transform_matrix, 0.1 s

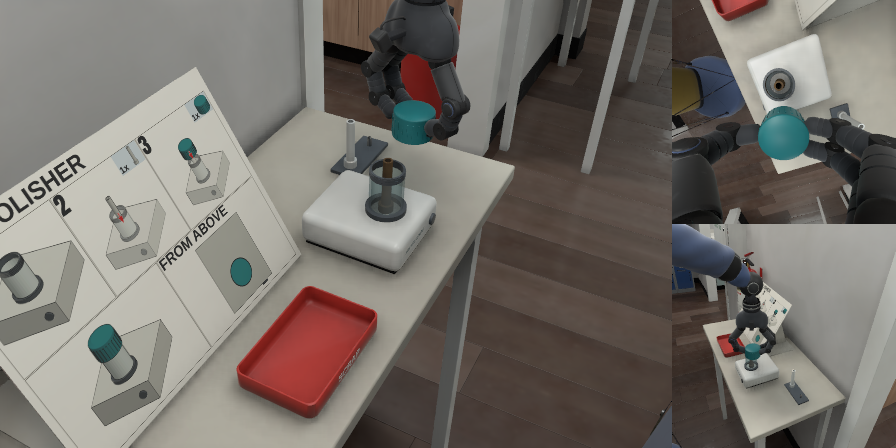R 620 53 1037, 1 1 -100, 100 -1 1, 48, tips 0 -38 162, 15 33 160, -15 33 160. Camera -1 685 1566, 61 -48 -63, -62 -78 0
matrix: 0.010 1.000 0.006 0.620 1.000 -0.010 0.012 0.053 0.012 0.005 -1.000 1.037; gripper: 0.048; thumb: 0.000 -0.038 0.162; index: 0.015 0.033 0.160; middle: -0.015 0.033 0.160

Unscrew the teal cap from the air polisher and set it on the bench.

matrix: 0.078 0.997 -0.002 0.628 0.997 -0.078 0.005 0.031 0.005 -0.002 -1.000 1.024; gripper: 0.033; thumb: 0.000 -0.030 0.159; index: 0.015 0.026 0.158; middle: -0.015 0.026 0.157
